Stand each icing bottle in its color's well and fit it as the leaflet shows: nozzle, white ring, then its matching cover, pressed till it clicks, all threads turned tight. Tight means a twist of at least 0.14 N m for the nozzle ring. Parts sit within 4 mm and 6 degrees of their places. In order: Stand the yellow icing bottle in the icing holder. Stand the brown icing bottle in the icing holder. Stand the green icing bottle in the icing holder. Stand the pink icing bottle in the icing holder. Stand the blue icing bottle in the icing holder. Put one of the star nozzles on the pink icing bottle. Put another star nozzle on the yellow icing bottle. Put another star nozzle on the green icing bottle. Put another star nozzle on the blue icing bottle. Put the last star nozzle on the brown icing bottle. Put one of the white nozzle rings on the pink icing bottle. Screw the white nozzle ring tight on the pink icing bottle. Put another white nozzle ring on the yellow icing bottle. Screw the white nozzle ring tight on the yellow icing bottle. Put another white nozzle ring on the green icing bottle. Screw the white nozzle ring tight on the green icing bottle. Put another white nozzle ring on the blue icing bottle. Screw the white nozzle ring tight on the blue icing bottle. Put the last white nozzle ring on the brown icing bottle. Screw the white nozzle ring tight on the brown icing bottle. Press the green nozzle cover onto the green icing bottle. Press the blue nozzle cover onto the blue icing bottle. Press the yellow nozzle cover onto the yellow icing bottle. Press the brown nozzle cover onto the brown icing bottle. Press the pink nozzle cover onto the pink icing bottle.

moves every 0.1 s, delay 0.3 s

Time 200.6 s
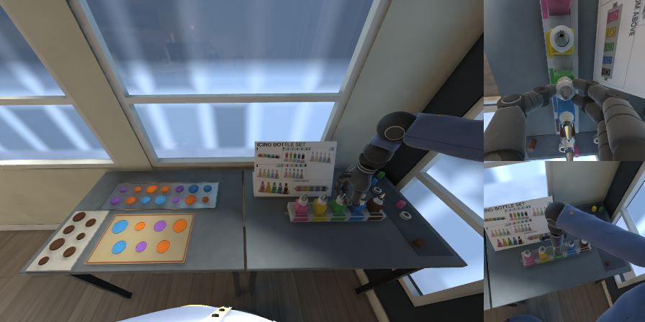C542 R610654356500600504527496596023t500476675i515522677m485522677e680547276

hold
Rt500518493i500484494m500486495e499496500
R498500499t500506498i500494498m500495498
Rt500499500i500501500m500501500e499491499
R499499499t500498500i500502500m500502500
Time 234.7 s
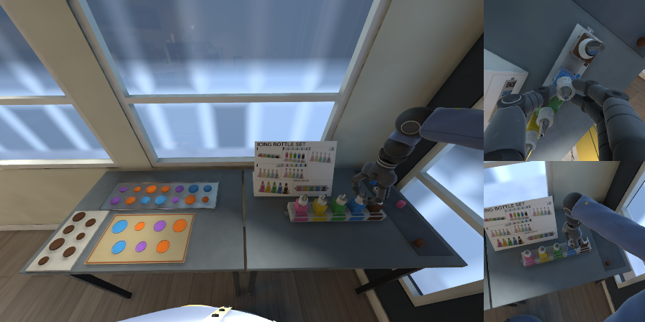C542 R632653357501600496539496408023t500476676i515522677m485522677e681536271

R500501498500549500500e504507493
R501501498500549499500
R500501498500549499500
R500501498500548500500
R500501497500548500500e504507492
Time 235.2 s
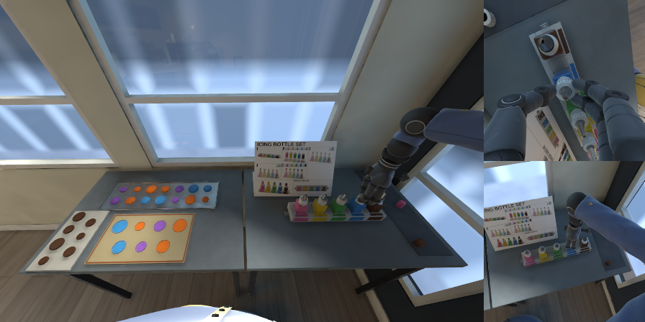C542 R633653357497600497443496418023t500476676i515522677m485522677e682540267

R500501497500547500500
R499501497500547500500
R499501497500547500500e502507495
R499501497500547499500
R498501498500547499500
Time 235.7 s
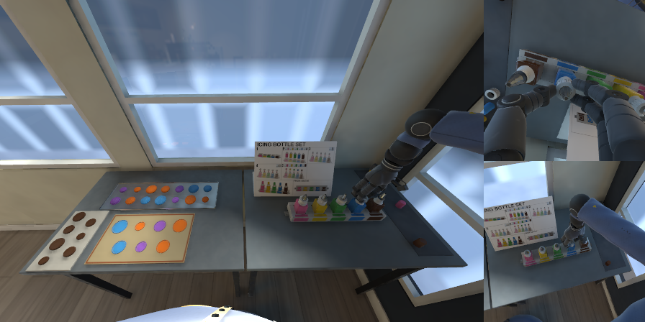C542 R633654357496600500400496494023t500476676i515522677m485522677e685544263

R498501497500547500500e502506496
R498501497500546500500
R498501498500546500500
R497501498500547500500e501504499
R497501498500547499500
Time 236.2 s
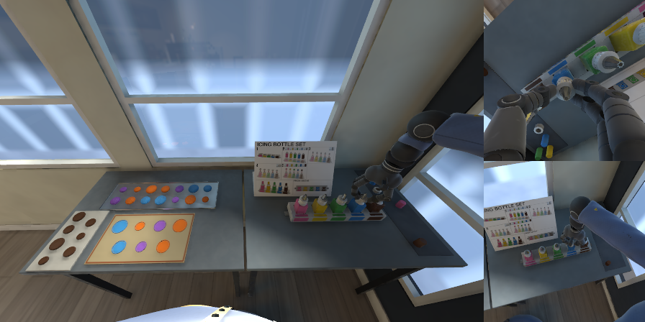C542 R633654356497600503426496568023t500476676i515522677m485522677e685546262

R497501499500547499500
R497501499501547500500e498504504
R497501499500547500500
R497501499500542500500
R497501500500525500500
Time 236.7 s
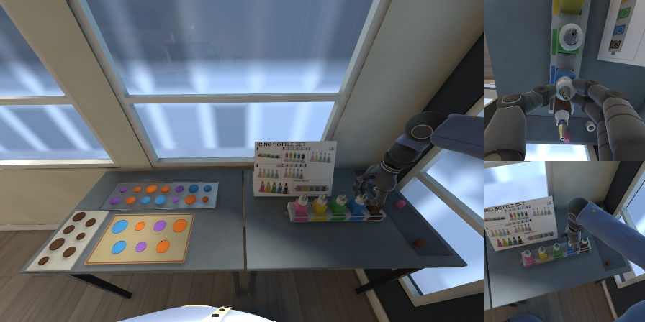C542 R632654356501600504505496600023t500476676i515522677m485522677e685548263

R498501499
hold
hold
Rt500517494i500485495m500486495e499497501
Rt500505499i500496499m500496499e499494501
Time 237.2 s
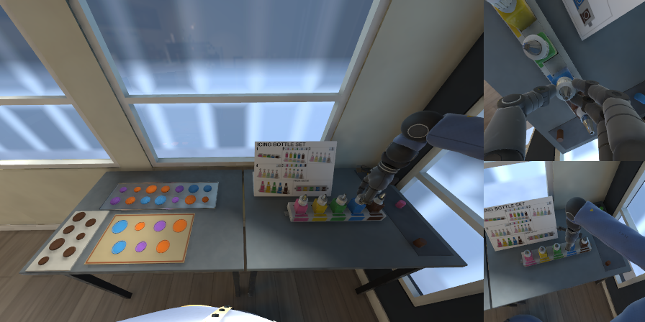C542 R632654356502600503559496581023t500476676i515522677m485522677e685549264

Rt500499500i500501500m500501500e499494501
Rt500498500i500502500m500502500
Rt500497500i500503500m500503500e500497499
R499500499500497500500t500497500
R499498499500481500500i500502500m500502500
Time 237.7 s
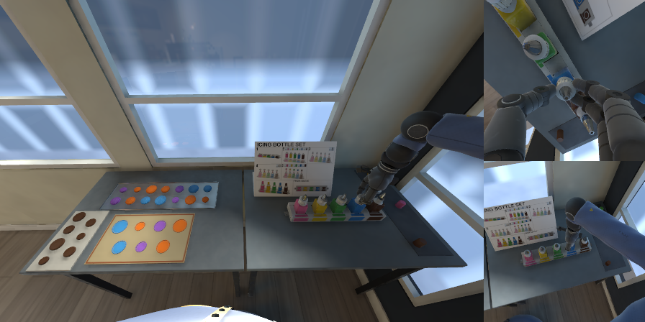C542 R632654356502600503558496581027t500475676i515524677m485524677e684546265

R500498499500463500500
R500498499499455500500e501498497
R500498499499454500500
R500498500499454500500e499497501
R500499500499454500500t500499500i500501500m500502500
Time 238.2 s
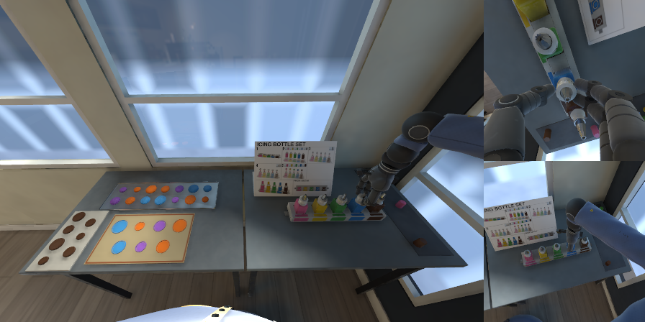C542 R632654355501600503524496597033t500471676i515527677m485527678e684544264

R500498500499454500500e498497503
R500499500499454500500t500499500i500501500
R499498500499454500500t500499500i500501500e498497504
R499498500499454499500
R499498501500453499500e498496504
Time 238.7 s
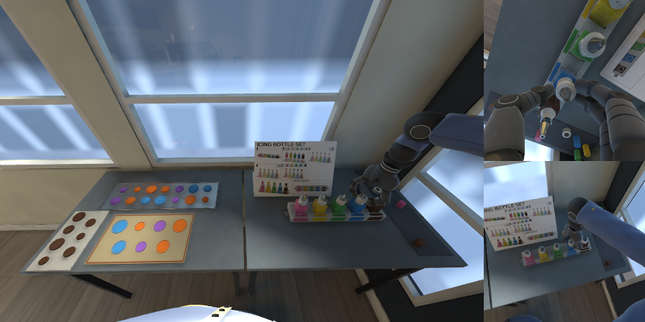C542 R633654356499600502448498585035t500471676i515528678m485528678e684542264

R499499500500452499500
R499499500500452499500e498495503
R498498500500453500500
R498498500500454500500
R499499500500453500500e499496501
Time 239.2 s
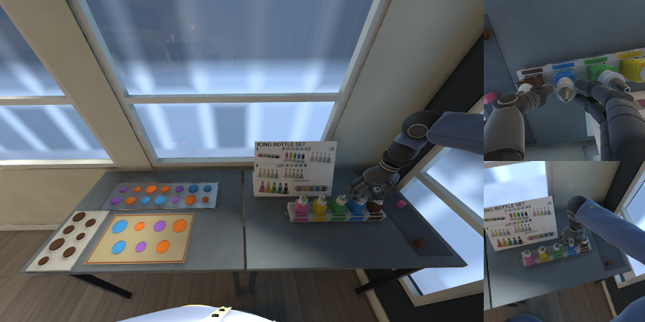C542 R633655356500600500401500512036t500470676i515529678m485529678e683540266

R499499500500452500500
R498498500500452500500
R498498499500452500500e498495502
R498498499500452500500
R498498500500452500500
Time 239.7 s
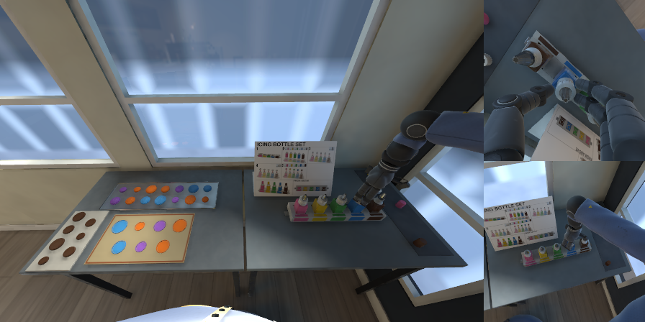C542 R633654357500600500429500430036t500470676i515529678m485529678e682537267

R498498500500452500500e498494502
R498498499500452500500
R498498498500452500500
R498499499500453500500
R498499499500454500500
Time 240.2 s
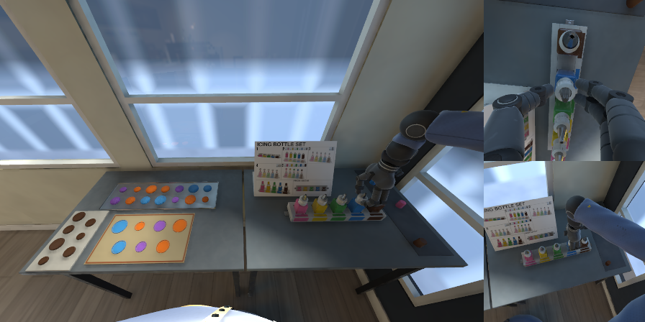C542 R632654357500600500513500401036t500470676i515529678m485529678e681533268

R498498499500455500500
R498498498500454500500
R498498498500453500500
R499499498500452500500e499495500
R499499498499452500500
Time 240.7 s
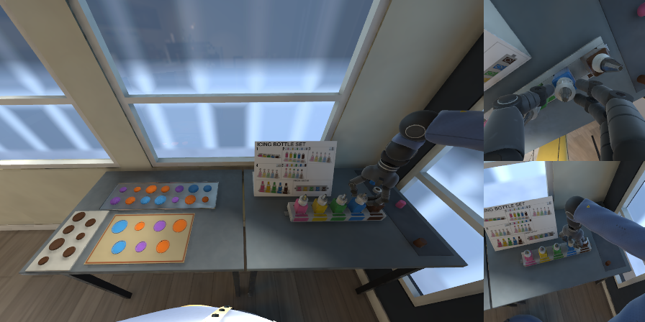C542 R632654357500600500585500448036t500470676i515529678m485529678e680532268

R499498499499457500500
R499498500500475500500
R499498499500492500500
hold
hold
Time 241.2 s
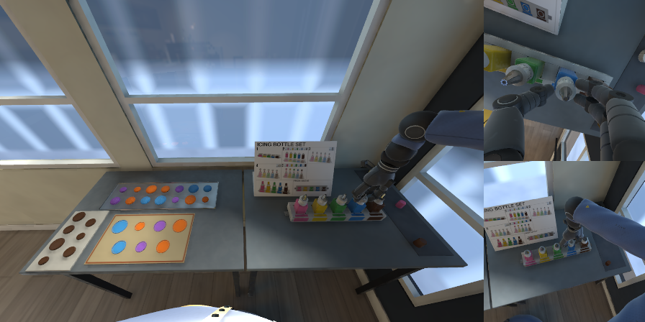C542 R632655356500600500594500533036t500470676i515529678m485529678e680529269

R499499500t500504500i500496500m500496500
hold
Rm500496500
Rt500504500i500496500m500496500
Ri500498500m500498500
R499498499501503500500t500515495i500489497m500490497
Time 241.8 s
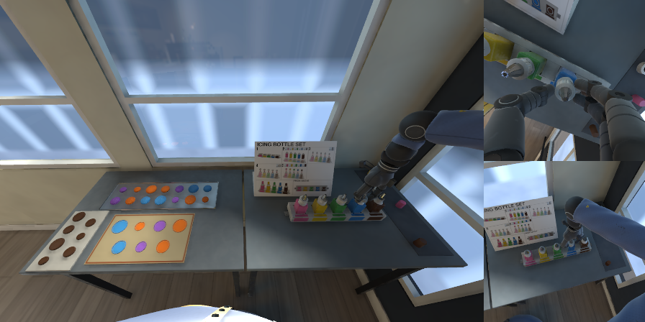C542 R632655356500600500592500540031t500472676i515526678m485526678e680529269

R499498499501519500500t500528487i500479492m500479492
R498498500500537500500t500533483i500474489m500474489e501505500
R498498501500545500500t500529485i500476490m500476490
R498498500500547499500t500530486i500475490m500475490
R499498499500547499500e502507500
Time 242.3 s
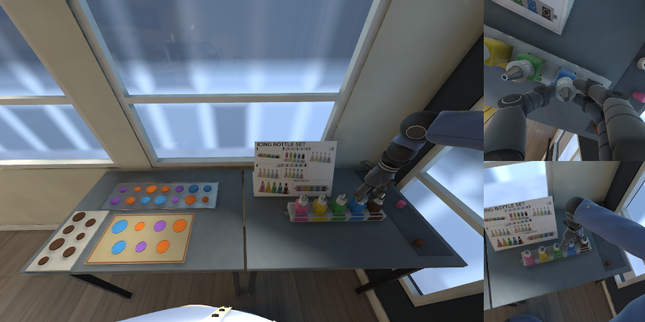C542 R632655356500600500598500521024t500477675i515523677m485523677e680530268

R499498500501546500500i500474490
R499498500501546500500e502506498
R499498500500547500500
R499498500500548500500
R500498500500548500500t500529487i500475490e503507497
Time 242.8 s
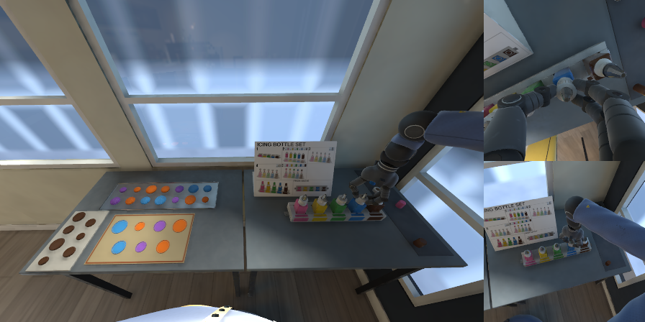C542 R632655357500600500583500444023t500477675i515523677m485523677e681533268

R500498500501548500500
R499498500501548499500e501507500
R499498499500548499500t500528487i500476491m500476491
R500498500500547500500e501504499
R500498499501547500500
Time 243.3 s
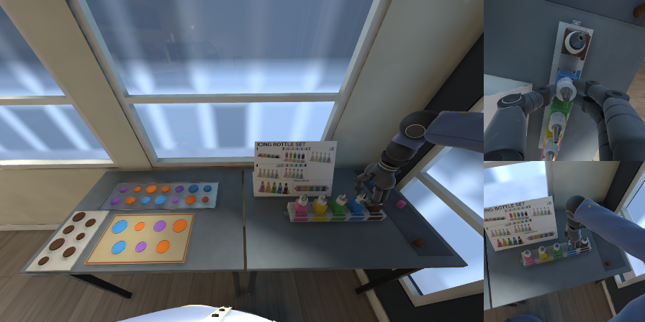C542 R632655357500600500498500400023t500477675i515523677m485523677e682537267

R500498499501547499500
R500498498500546499500t500527488i500477491m500477491
R499498499500546500500e501505499
R499498499501546500500
R499498498500546499500
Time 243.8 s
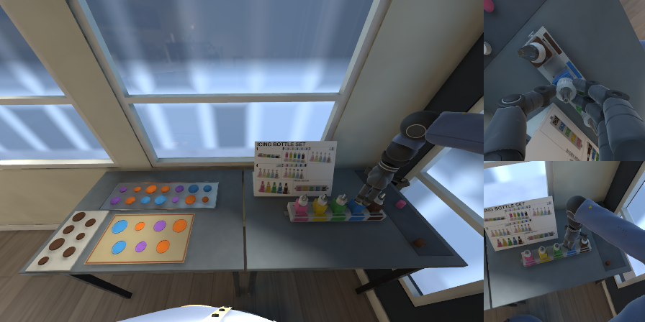C542 R633655357500600500420500440023t500477675i515523677m485523677e682540267

R499498498500547499500e501505500
R499498499500547499500
R499498499500546499500e502504498
R498498498500546500500
R498498498500546500500e501506499
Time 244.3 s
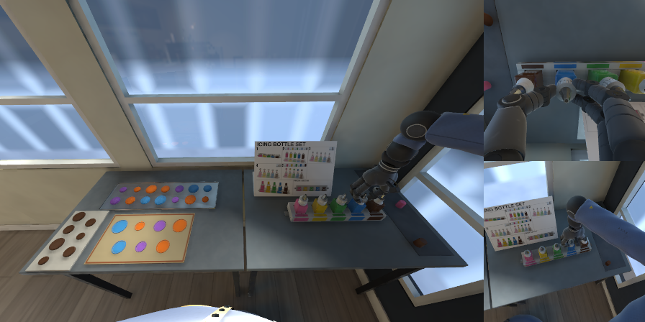C542 R633655356500600500401500515023t500477675i515523677m485523677e683542266

R498498498500546499500
R498498499500547499500e500504501
R498498499500547499500
R498498499500546500500
R498498499500546500500e501504499
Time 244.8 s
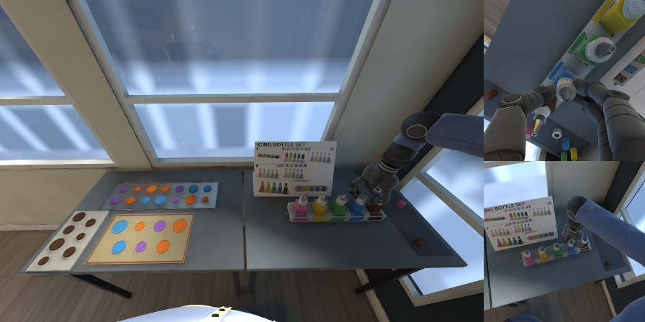C542 R632655356500600500457500590023t500477675i515523677m485523677e683544266

R498498499500547499500
R498498499500546499500
R498498499500532500500e500503500
R498498499500513500500
R498498499500503500500
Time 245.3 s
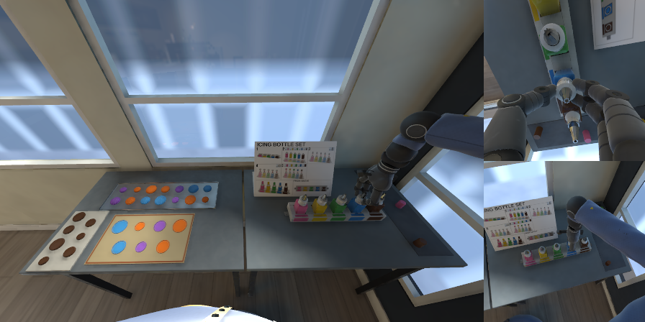C542 R632655356500600500535500594023t500477675i515523677m485523677e684546266

hold
Rt500524490i500479492m500480493
Rt500511496i500490497m500491497
Rt500499500i500501500m500501500e499496501
Rt500498500i500502500m500502500e498492502
Rt500498500i500503500m500503500
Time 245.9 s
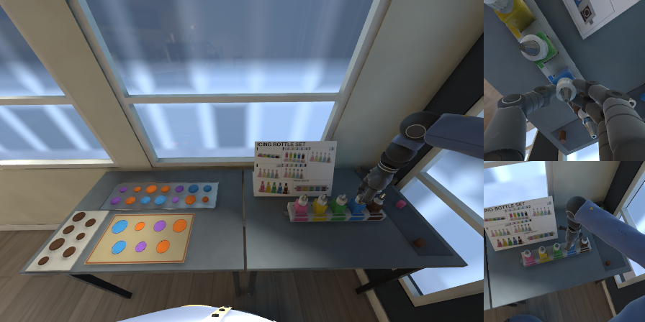C542 R632655356500600500561500580023t500477675i515523677m485523677e684546266

Rt500498500i500503500m500503500e499496501
R500498499500499500500
R500498499500486500500
R499499499500467500500
R499499499500456500500t500499500i500501500m500501500e499497501
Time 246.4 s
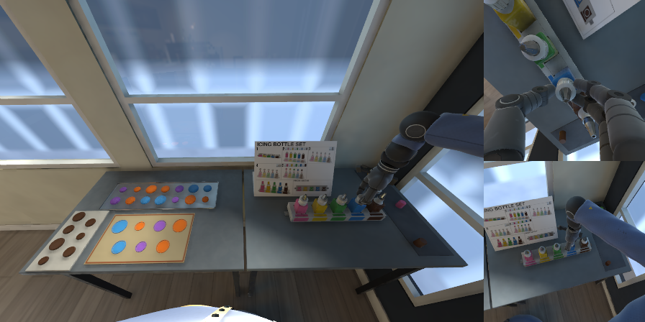C542 R632655356500600500561500580030t500473676i515526677m485526677e683543266

R500498499500454500500
R500498500500454500500t500499500i500501500m500501500
R499498500500454500500t500498500i500501500m500501500e499497501
R499498500500454500500
R500498499500454500500m500501500e499496500
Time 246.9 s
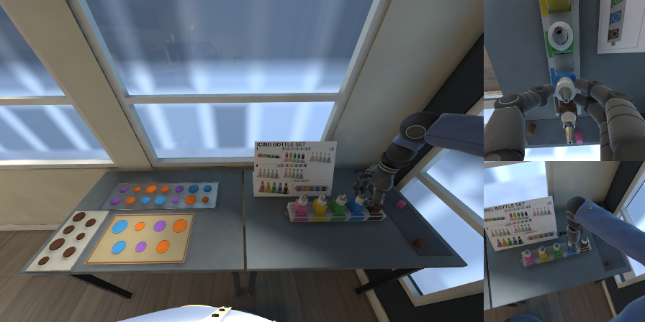C542 R632655356500600500505500600033t500472676i515528678m485528677e683541266

R500499499500453500500i500501500
R499498500500453500500t500499501e499497501
R499498500499454500500
R499498500500454500500e498495502
R499499500500454500500
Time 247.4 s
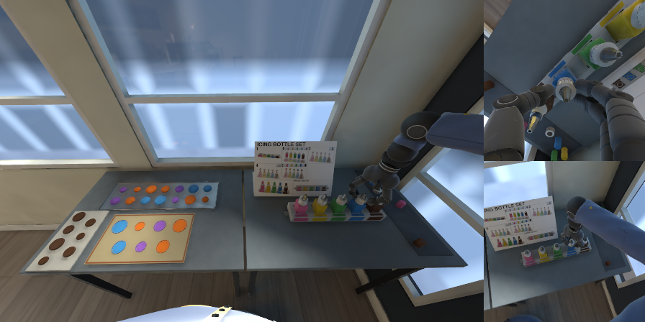C542 R633655356500600501420500560036t500470676i515529678m485529678e682538266

R499498500500454500500
R499498500500454500500e499496501
R499498500500454500500
R498498500500454500500
R498498500500453500500e497495504
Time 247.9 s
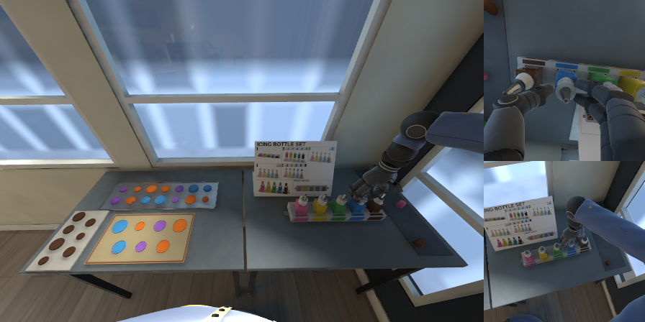C542 R633655357500600500403500476038t500469677i515529678m485529678e682535267

R498498500500452500500
R498498500500452500500
R498499499500454500500
R498499499500455500500
R498499499500455500500
